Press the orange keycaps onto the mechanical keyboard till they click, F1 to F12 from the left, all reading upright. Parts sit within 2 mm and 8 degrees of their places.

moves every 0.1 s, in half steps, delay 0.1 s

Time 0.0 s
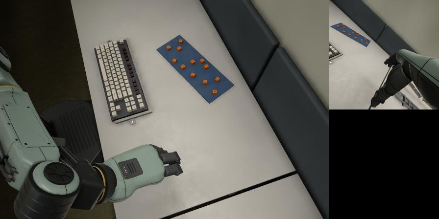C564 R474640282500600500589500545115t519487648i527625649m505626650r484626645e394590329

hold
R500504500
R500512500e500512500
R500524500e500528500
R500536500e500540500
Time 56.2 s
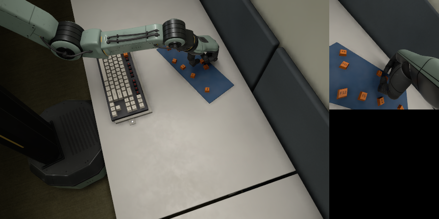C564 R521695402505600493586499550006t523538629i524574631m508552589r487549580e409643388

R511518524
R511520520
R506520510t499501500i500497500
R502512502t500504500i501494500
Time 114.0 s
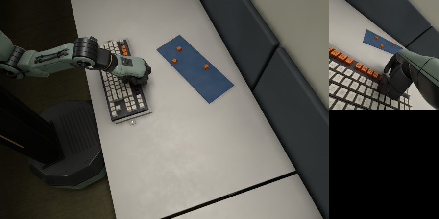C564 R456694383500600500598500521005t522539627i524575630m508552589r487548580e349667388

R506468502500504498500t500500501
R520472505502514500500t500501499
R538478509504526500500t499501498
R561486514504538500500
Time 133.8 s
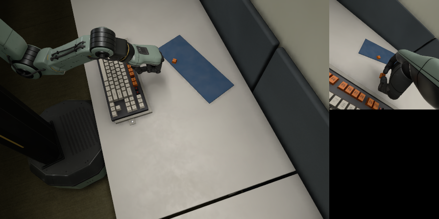C564 R468687386501600501595499531002t523540628i525570631m508554578r486551569e365665386

R446516436498518502500
R462518455498512502500
R479520475498508502500
R490514488
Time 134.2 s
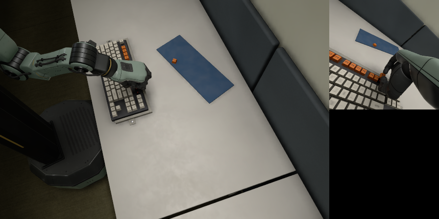C564 R457690374500600501598499519002t523540628i525570631m508554578r486551569e353667386

hold
hold
hold
R502506500
R502512500t500503499i500497499
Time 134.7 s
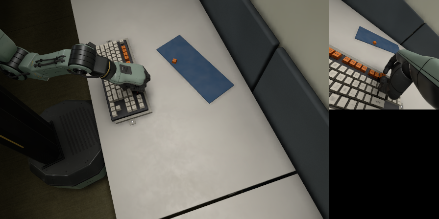C564 R457692373500600500598500518002t523540628i525570631m508554578r486551569e352667387

R502514500t500501500i500499500
R500510500t500499500i500501500
R500506500
Rt500498500i500502500
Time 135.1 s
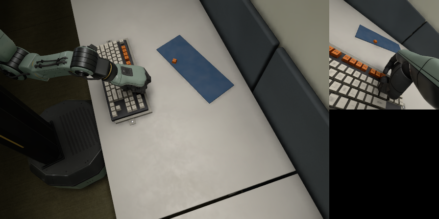C564 R457694373500600500598500518002t522540629i524570631m508554578r486551569e351667387

Rt500497500i499504500m500499505r500499504
Rt500499500m500500507r500499506
Rm500500507r500499506
Rm500500503r501499505
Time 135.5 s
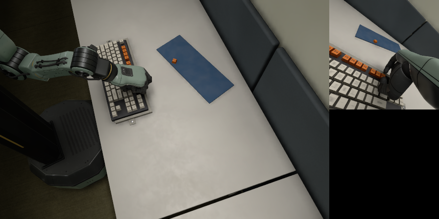C564 R457694373500600500598500518006t522538628i524574631m508553584r486550574e351667387

Rm500500502
R500492500500496500500m500499501
R502484500500494500500
R508488504m500500502r500500501
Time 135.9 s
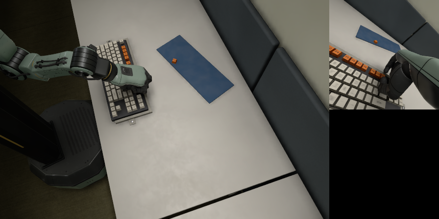C564 R457693373500600500598500520006t522538629i524574631m508553586r487549577e352667387

R514498508
R512508508m500500502r500500502
R506518502m500500502
R500524500
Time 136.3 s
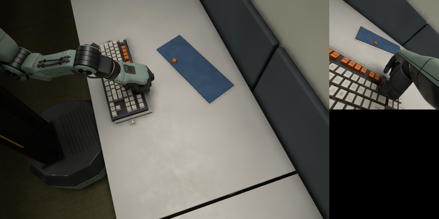C564 R459694374500600500598500521006t522538629i524574631m508552588r487549579e354667386

R498526500
R500526500t500499502
hold
R502520500
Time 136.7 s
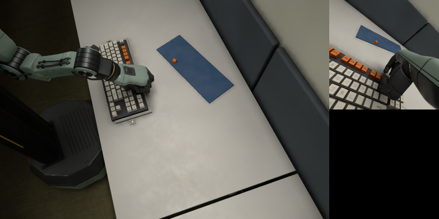C564 R459695374500600500598500521005t522539625i524574631m508552590r487549580e353667386

Rt500498505
R502518500
R502502500t500498506
R502484500t499498506
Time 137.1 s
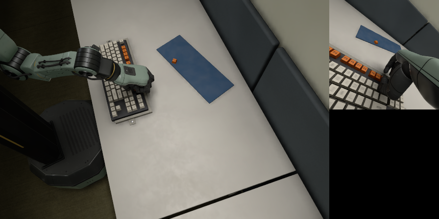C564 R459695374500600500598500521004t522540626i524574631m508552590r487549580e354667386

R504474502502498500500t499497506
R506466506502494498500t500499501
R519470519500484498500t500501498
R541476535500472500500t500501497
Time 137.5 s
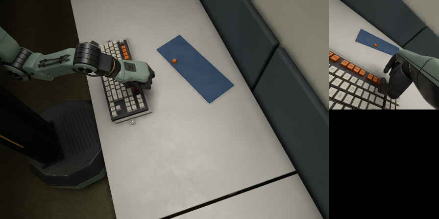C564 R460689375500600500597500524007t522537632i524574631m508552590r487549580e356666386

R564486552500456502500
R580492565500442500500t500500499
R585498571500440498500
R582502569502442500500
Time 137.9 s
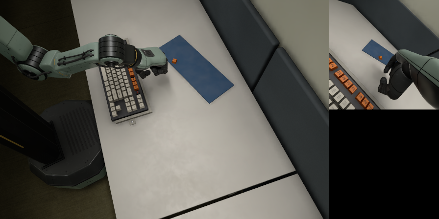C564 R475687387500600499582501557006t522538629i524574631m508552590r487549580e373663383

R574508563502446500500
R566516558502452498500
R554526546502460498500
R537534531502474498500
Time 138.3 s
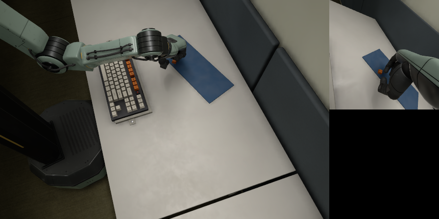C564 R491689401499600500554501584006t522538629i524574631m508552590r487549580e394653383

R521532517502486498500
R506518508500494498500
hold
hold
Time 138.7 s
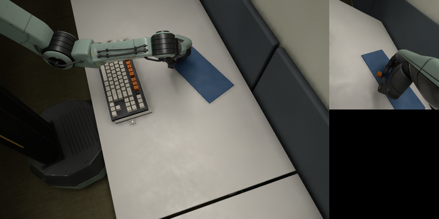C564 R495694404500600500545500589006t522538629i524574631m508552590r487549580e401648384

hold
R498512512
R497524522
R499526518
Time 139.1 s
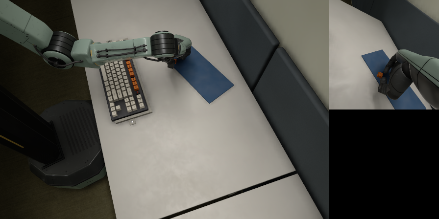C564 R495696406500600500545500589006t522538629i524574631m508552590r487549580e401649384

R500518508t500501500i500497500
R500512502t500505500i501494500
R500506500
Ri501494500
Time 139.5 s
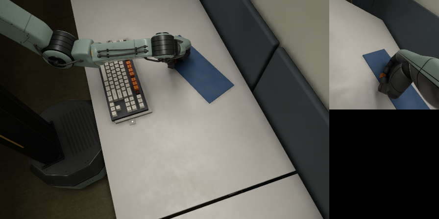C564 R495700408500600500545500589002t522541629i524571631m508552590r487549580e400649385

Rt500500499i500498499
R500502500t501502498i501496497m500500497r500500498
Rt501503497m500499496r500500496
Rt501505498i501495498
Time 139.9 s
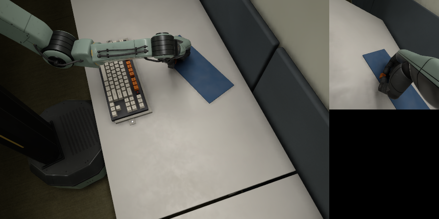C564 R495700408500600500545500589002t522540629i524570631m508553588r487549578e400649385

Rm500500496r500500497
R500486500m500500496r500500497
R500462500m500500496r500500497
R494448492500506500500m500500496r500500497
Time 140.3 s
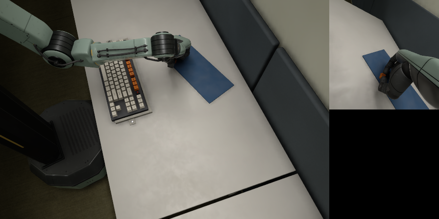C564 R495698408500600500545500589001t522540629i525569632m508552583r487549574e400649385

R481452481500512500500r500501497
R465462463500524500500
R448472444500538500500m500501498r500501498
R433486428502548502500
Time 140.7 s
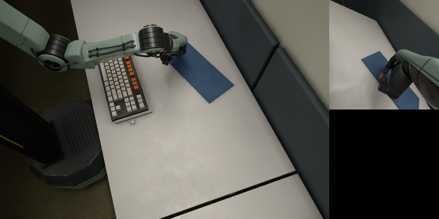C564 R489688402501600500557500582001t522540629i525569632m508552579r487550571e395652384

R423496419500554502500
R419502413500558502500
R417508411500560502500
R423512419498554502500
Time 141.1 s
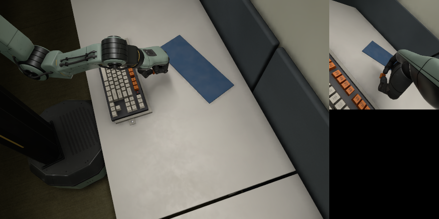C564 R472687384501600501586499551002t522540629i525569632m508553578r487550570e374662382

R436516432498546502500
R452518448498536502500
R469522465498524502500
R483518481498512500500
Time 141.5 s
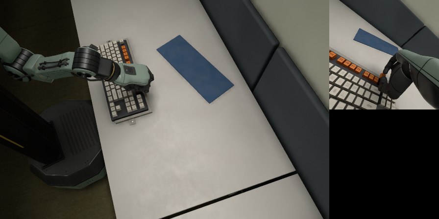C564 R460690370501600501598499522002t522540629i525569632m508553578r487550570e357666384

R494508492
hold
R500502500500500502500
hold
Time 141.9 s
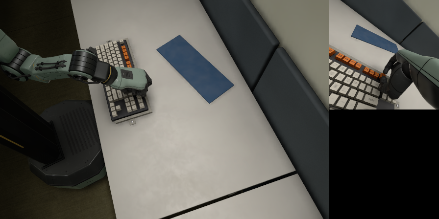C564 R458692368501600500598499519002t522540629i525569632m508553578r487550570e354667385

hold
R500506502
R500512502t500503499i500496498
R500512502t500501499i500499499
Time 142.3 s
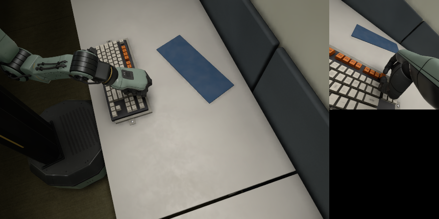C564 R458693368500600500598500519002t522540629i525569632m508553578r487550570e354667385

R500510502t500499500i500501500
hold
R500502500t500499500i500502500m500500501r500500501
Rt500497500i500505500m500500503r500499502
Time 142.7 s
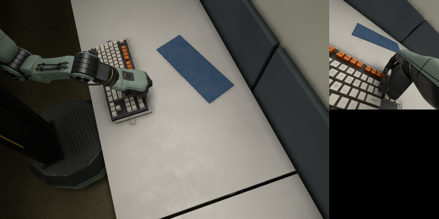C564 R458694369500600500598500519003t522540629i524570632m508553578r487550570e354667386

Rt500496500
Rt500496500
Rt500496501r500500501
Rt500497501
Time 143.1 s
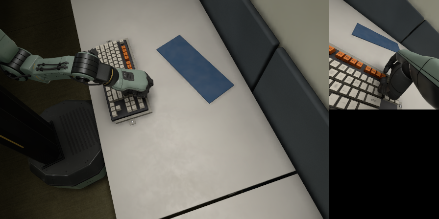C564 R458694369500600500598500519008t522537628i524575632m508553581r487549572e354667386

R500492500500498500500
R500486500500494500500
R508488504t500501500m500499502r500500502
R516498505t500503500i499500499m500499505r500499504
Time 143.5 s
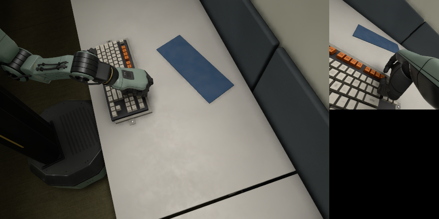C564 R459692369500600500598500521010t522534629i524575632m508553581r487549572e355667385

R512510504m500500506r500499505
R504516502m500500505r500499505
R500522500t500502500r500500503
R500528500m500500502
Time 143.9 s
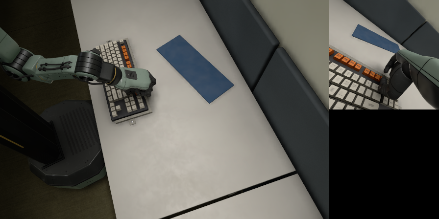C564 R460694369500600500598500521007t522538628i524575631m508552587r487548578e356666385

R500526500
Rt500500502
Rt500500503
hold
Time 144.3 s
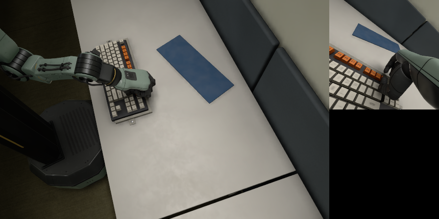C564 R460695369500600500598500521006t522539626i524575631m508552589r487548579e356666385

R502518502t500500504
R502502502t500500505
R504478500
R502430498t501499505
R498388496t501497501i500502500
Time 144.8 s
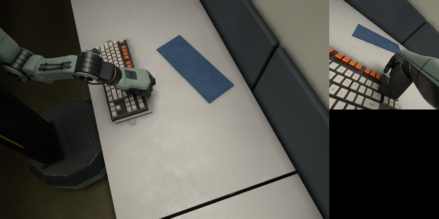C564 R461693370499600500598501521006t522539630i524575631m508552589r487548579e357666385

R492394486t500494499i499505500r500500501
R489422474t500491498i499508500
R487458462t500490499i499510500m500500501
R482486453t499489499i499510500
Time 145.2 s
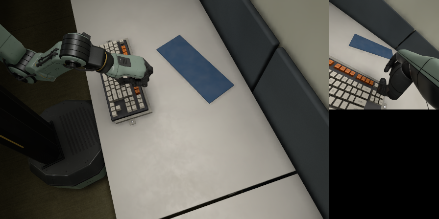C564 R459672367501600500598499521014t522533630i523580631m508552589r487548580e365664381

R480500453t499492501i499507501
R483502461
R489498472
R495496482
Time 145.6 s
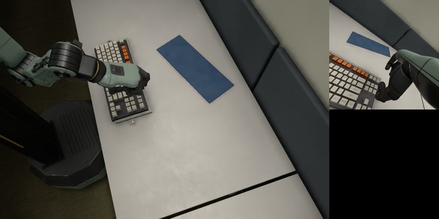C564 R455671357500600501598500521030t522522630i522590632m508552590r487548580e365664378

R498496492
hold
hold
R500500500
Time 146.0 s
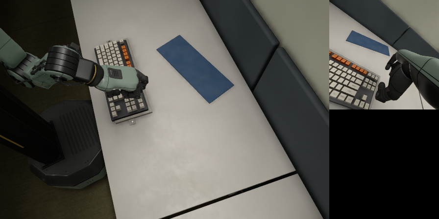C564 R454670355500600501598500521030t522522630i522590632m508552590r487548580e366664377

hold
hold
hold
hold
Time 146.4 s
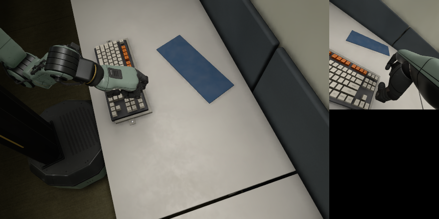C564 R454670354500600500598500521030t522522630i522590632m508552590r487548580e366664377

hold
hold
hold
hold
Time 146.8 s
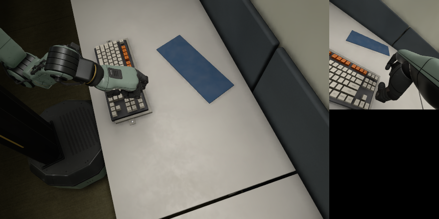C564 R454670354500600500598500521030t522522630i522590632m508552590r487548580e366664377

done
